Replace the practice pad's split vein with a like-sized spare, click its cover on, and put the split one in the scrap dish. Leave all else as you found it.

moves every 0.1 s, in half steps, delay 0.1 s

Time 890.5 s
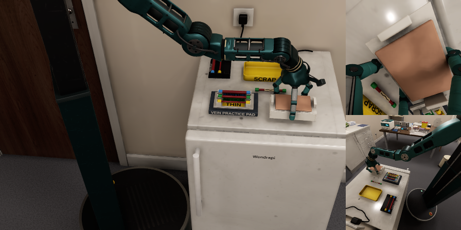C541 R586731530500600500406500465099t500456653i573542651m461522652e504673536

R421460530498500501500t500502500i456475505m520489495
R402482537497500504500t500494501i466481507m512494498
R399492539497498504500t500487501i476487507m503499500
R397498540497498504500t500482500i485492505m495504500
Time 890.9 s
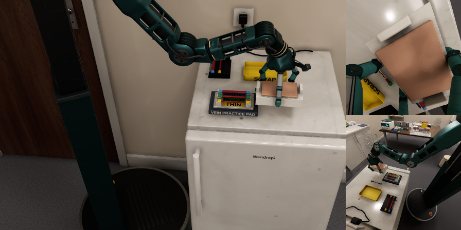C541 R569723537500600499406499465103t500451654i573542651m459523653e488686541

R396500538497498504500t500485499i489494504m494504500
R400500538498498505500t500490499i492495503m494503500
R407500534498500505500i492495503m497502500
R431508527497500504500t500506500i482490504m508495499
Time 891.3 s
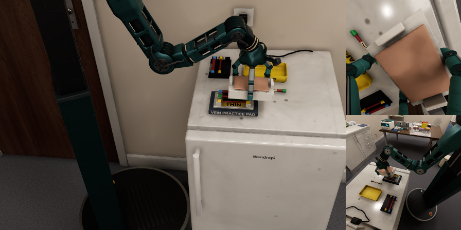C541 R547723545498600497407497464119t500433654i570540653m452528654e471694545

R457516518t500523499i463478503m528484494
R482512509t500541495i439465494m547473482
Rt500546491i429459487m554469474
R500502500t500537492i430459489m550471476
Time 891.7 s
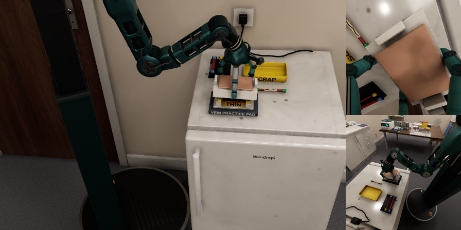C541 R539725548497600496407496465105t500448654i571541652m457525653e465696546

Rt500524495i435463495m542476482
Rt500513498i444467500m533481488
Rt500506499i453473503m525486493
R500504500t500499501i463479506m516491497
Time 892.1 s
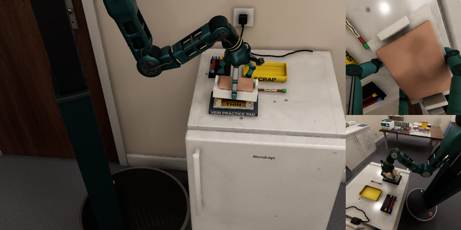C541 R539725548497600496407496464101t500454654i573542651m460523653e465696546

R499512503503498496500t500491501i473485506m507497499
R497520504504498495500t500484500i484491505m498502500
R496524505506500495500t500483499i489494504m494504500
R496524505504500495500t500488499i492495503m494503500
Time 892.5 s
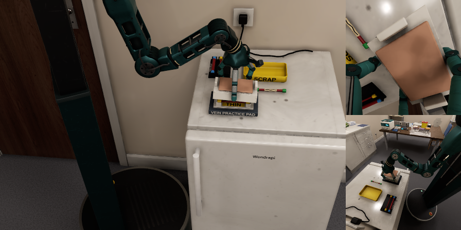C541 R539729549499600498407499464112t500441654i571541652m455526653e461697546

R496522502503498496500i491495503m498501500
R500520500t500506500i482490504m509495499
R499518498t500524499i462478503m529483494
R496512497t500541494i439465494m549472481
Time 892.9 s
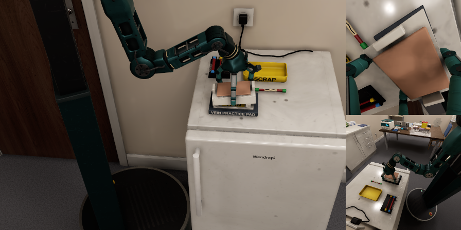C541 R538733549502600500407502463117t500435653i569540653m451528653e459697546

R495510496t500546491i429459487m555468474
R496506493504500500500t500536492i429459488m551470475
R497502495504500495500t500523496i434462494m543475482
R498502496503500494500t500514498i442467499m534481488
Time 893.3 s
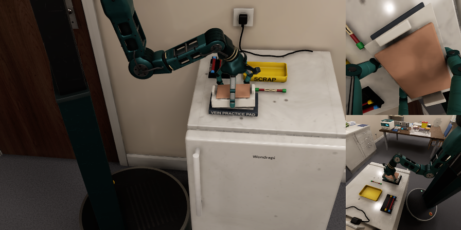C541 R537734549502600502407502463100t500454653i572542651m460523652e457698546

R498504496504500495500t500507499i452472503m526486493
R499506498503500496500t500499500i461478505m517491497
R502510499501500497500t500492501i472484507m508497500
R502510499t500485501i482490506m499503501
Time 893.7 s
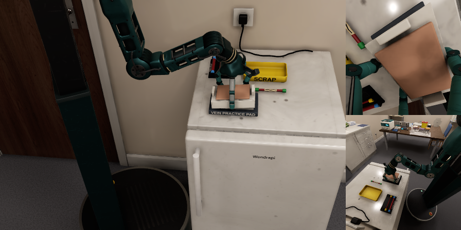C541 R537735548504600505407506463103t500452654i573542651m459524652e456698545

R499508503t500485500i486493505m496505501
Rt500488499i490494503m495503500
Rt500494499i490494503
R497504504t500503500i483490505m506497500
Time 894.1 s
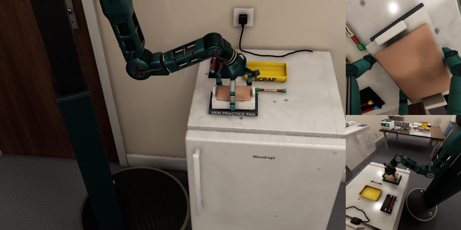C541 R538736548505600505407506464118t500434654i571541652m453527653e456698546

R499502503t500519500i466480505m523487496
R501498502503502501500t500536496i443467498m542476486
R503498501504504503500t500543491i429459488m553469475
R504500498t500536491
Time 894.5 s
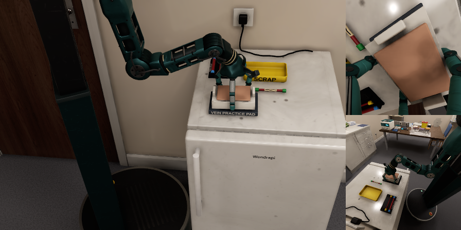C541 R538736548504600506407506465106t500448654i570541652m456525653e456698545

R501500497503502501500t500527494i435462494m544475481
R501500493504502500500t500519497i443467499m535480487
Rt500511499i453473503m526485492
Rt500504500i463479505m518490496
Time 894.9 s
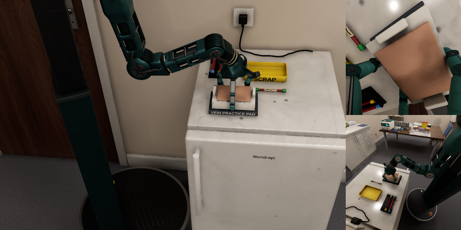C541 R538736548503600508406506465103t500450654i572541651m459524653e457698545

Rt500496501i473484506m509495499
Rt500489500i484491505m499500500
Rt500487499i488493504m496502500
R501502497t500488499i489494504m495503500
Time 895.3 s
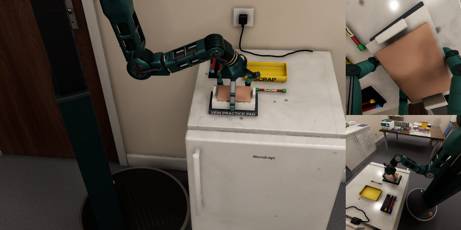C541 R538736548503600508406506466111t500442654i571541652m456526653e457698545

R500502500t500486500i495497503m487507502
Rt500483500i501500501m477513500
R499500503503498501500t500484499i503502500m477513499
R500500500
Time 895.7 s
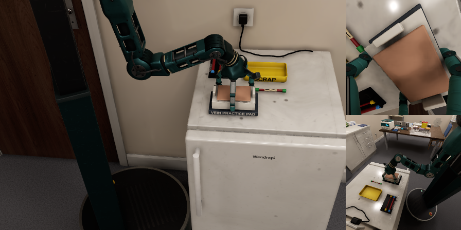C541 R538736547503600508406506466139t500422654i571541653m437536655e457698545

R500500496t500496499i502501500
R498492496
R499478498i499500500
R500462500
